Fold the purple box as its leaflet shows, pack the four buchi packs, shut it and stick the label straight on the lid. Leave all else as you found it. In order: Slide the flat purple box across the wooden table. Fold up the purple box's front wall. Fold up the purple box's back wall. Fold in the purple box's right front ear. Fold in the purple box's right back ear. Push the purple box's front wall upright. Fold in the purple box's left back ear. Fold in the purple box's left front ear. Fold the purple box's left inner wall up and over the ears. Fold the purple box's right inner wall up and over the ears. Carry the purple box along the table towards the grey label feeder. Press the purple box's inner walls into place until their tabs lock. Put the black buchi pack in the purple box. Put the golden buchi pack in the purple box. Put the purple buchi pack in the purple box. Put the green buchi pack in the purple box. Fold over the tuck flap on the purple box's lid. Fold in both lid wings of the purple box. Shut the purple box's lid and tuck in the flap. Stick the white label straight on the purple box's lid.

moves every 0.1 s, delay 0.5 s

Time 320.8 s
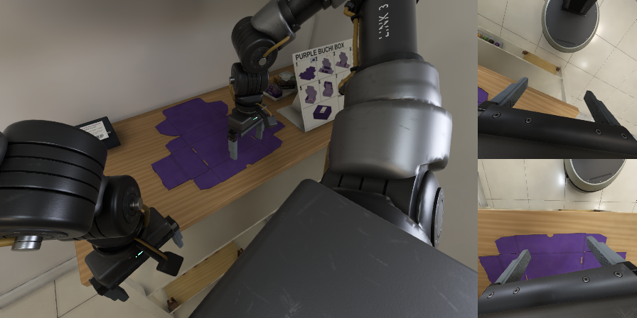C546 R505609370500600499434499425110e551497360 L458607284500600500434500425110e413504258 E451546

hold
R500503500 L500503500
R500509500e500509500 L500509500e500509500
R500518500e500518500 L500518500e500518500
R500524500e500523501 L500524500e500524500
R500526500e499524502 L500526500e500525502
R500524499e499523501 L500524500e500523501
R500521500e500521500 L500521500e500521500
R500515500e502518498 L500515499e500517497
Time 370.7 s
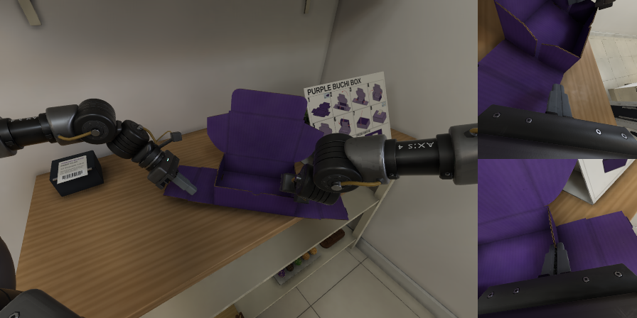C537 R541614368502572570599509487002e586529296 L466608358568573494518475405000e370548323 E523537

L483498508489478494500
L483498508489479494500
L482498508488479494500
L482498508488479494500
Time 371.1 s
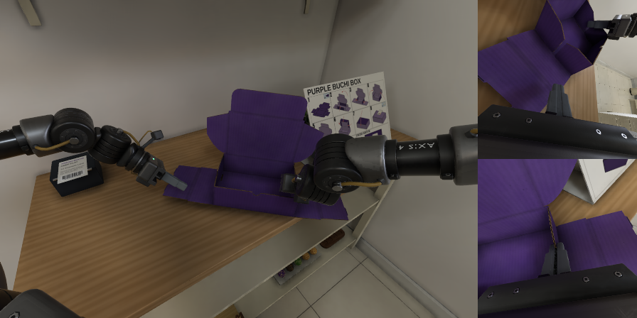C537 R541614368502572570599509487002e586529296 L459607362574567504543457421000e363552314 E523537

L482498508489478494500
L483498508489479494500
L482499509489479494500
L484503512490481495500
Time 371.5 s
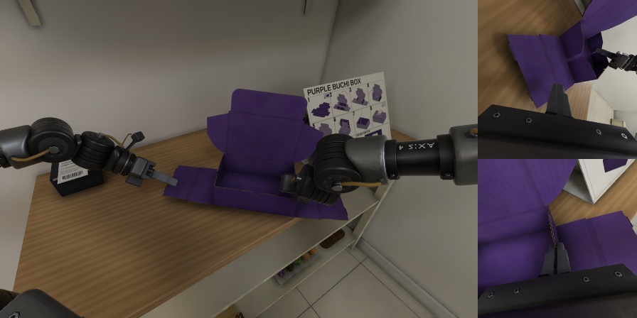C537 R541614368502572570599510487002e586529296 L452606365576562517560441446000e357554305 E523537

L488513520493487497500
L494522529496493498500
L502526531
L508526527500499500500e515496528
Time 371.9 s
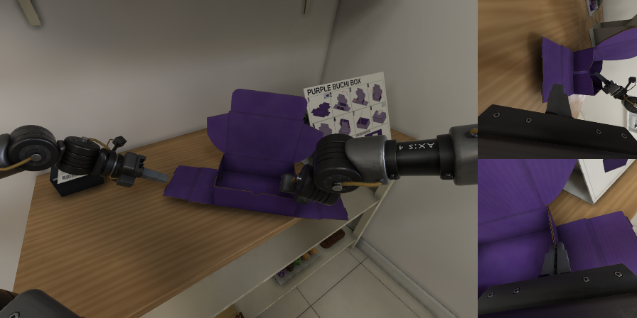C537 R541614368502572570599510487002e586529296 L444605369574560531567429477000e354556298 E523537

L516519517
L521512508
L515506502
L506502500
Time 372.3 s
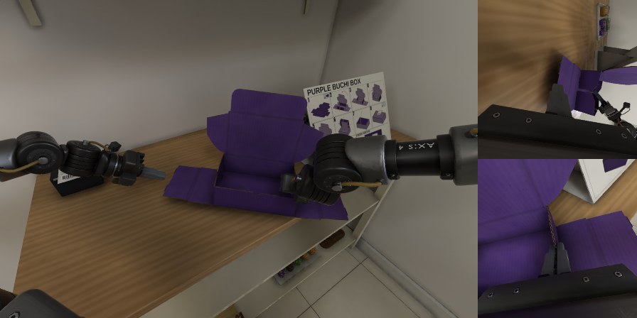C537 R541614368502572570599509487002e586529295 L441613379572560536566425492000e357555304 E523537

hold
hold
hold
hold
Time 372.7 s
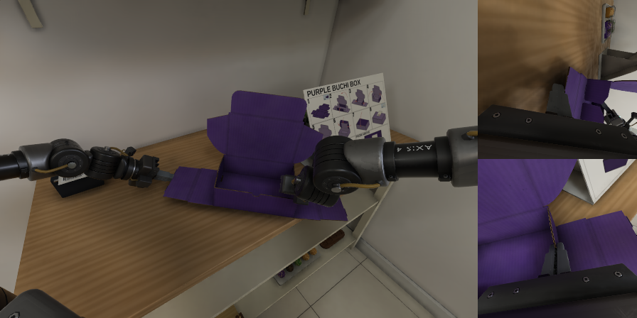C537 R541615368502572570599510487002e586530296 L448620384572560536566426492000e361556312 E523537

L501499500
hold
L501499500
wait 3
R499501500500500499500 L503489500500500501500
R499501500500500498500 L506477499
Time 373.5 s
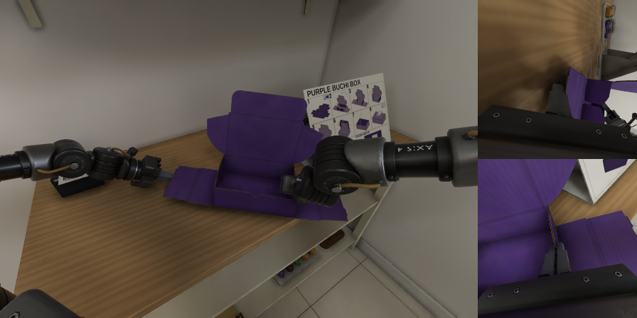C537 R541615368502572570599510487002e586530296 L448620384572560536566426491000e362556312 E523537

R498501500499501497500 L509472499
R498501500499501496500 L511474499
R498501500499500495500 L515477498500500498500
R498502500499500495500 L518480498500500496500
R499502500499500496500 L514488498
R499502500 L506496499499500498500
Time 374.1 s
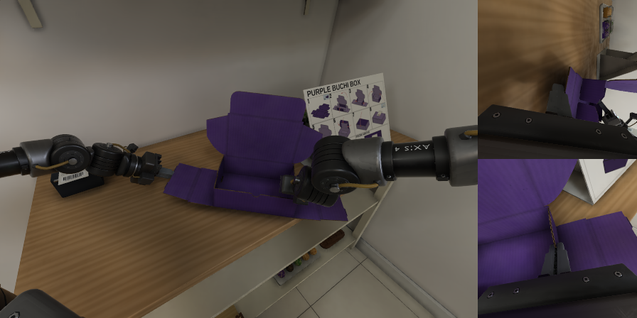C537 R541615368503572570599508487002e585530296 L449615384571560536567426491000e361555312 E523537

hold
hold
L512498499501500501540
L524496498501500503540
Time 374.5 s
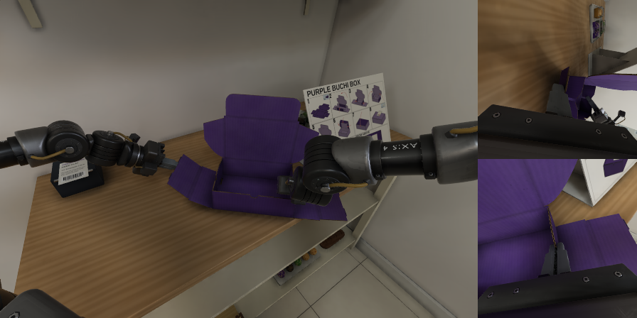C537 R540615368508571570599501487002e580529297 L456605383573558537564424492000e362554313 E523537

Re498502501 L530494496500501503540e514491519
L530493496500500503540
L530493497500500503530
L530496497500500503500
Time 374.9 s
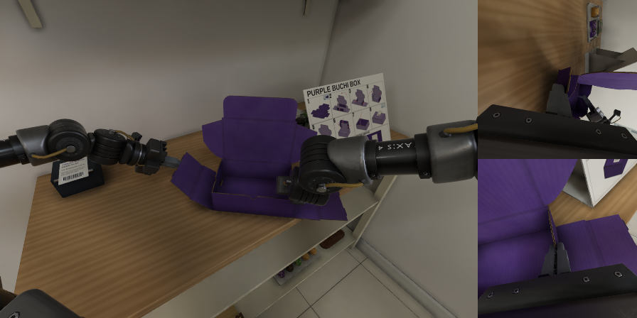C537 R540615368509571569599500487002e580529297 L456604383573557536564423492000e363554314 E523537

L530499497501500503500
L529503496501500503500
L527509496500501504500
L523513497500501505500
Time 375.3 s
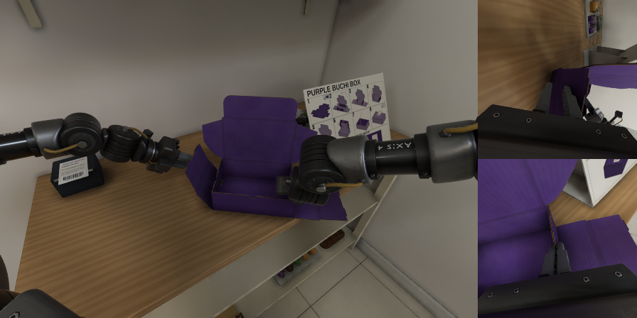C537 R540615368509571569599500487002e580529297 L468602382571560537567426492036e369550322 E523537

L516514498501500510500
L510512498502500516500
L506510499502501519500e536476522
L504509500502501520500e538475521
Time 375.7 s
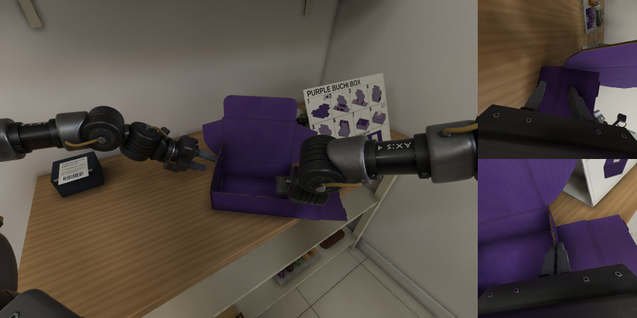C537 R540615368509571569599500487002e580529297 L479601380569562537570429491045e375548329 E523537

L503510500502500521500
L501511501502499521500
L500512501502499520500
L500515501502500520500
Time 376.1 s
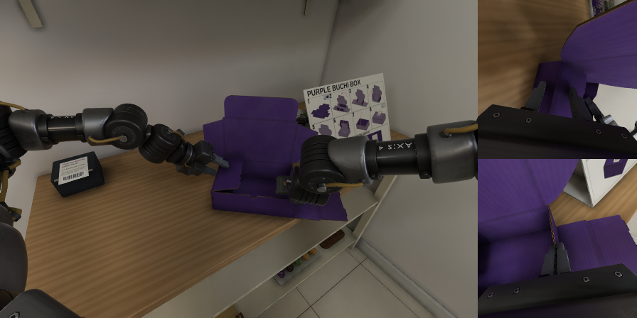C537 R540615368509571569599500487002e580529297 L486606379557572539581442489045e389543339 E523537

L500518501502500521500
L501519501502500520500
L500513501501499512500
L499505500500499505500
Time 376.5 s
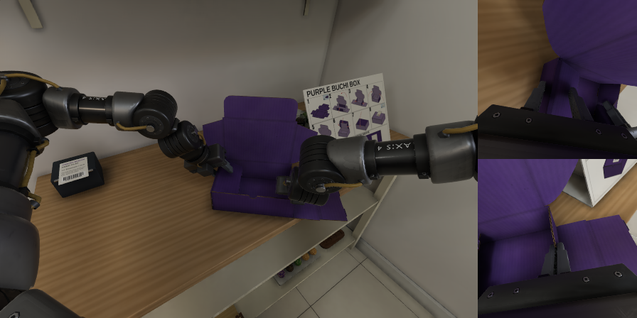C537 R540615368509571570599500487002e579529298 L488609379536584542593466488045e406534346 E523537

hold
hold
L496501501501500505460
L493501501501500510460e520490500
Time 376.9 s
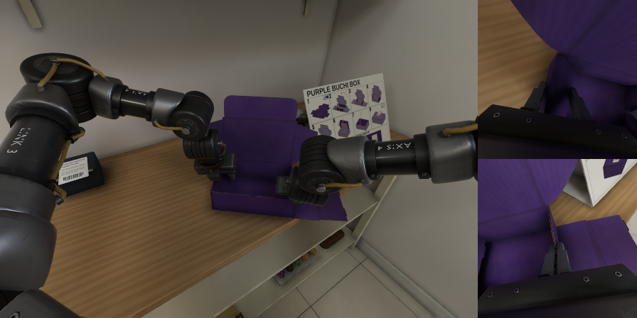C537 R540615368509571570599500487002e579529298 L488616379513589544599493486045e424531351 E523537

L492501501501500512460e526485499
L492500502501500511466e523488499
L497500501501500504500
L499501500500500497500
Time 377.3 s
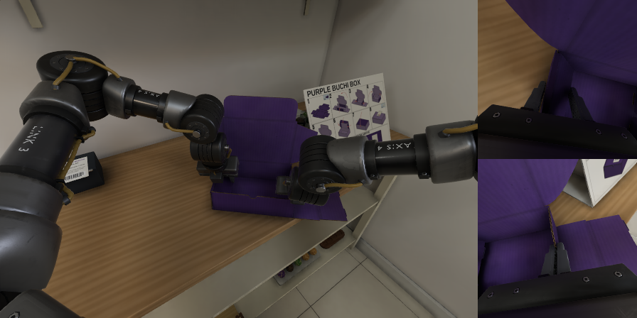C537 R540615368509571570599500487002e580529297 L488616379510589545599495487045e426530351 E523537

L498503501499499495500
L497503501499499496500
L499502501500499498500
hold
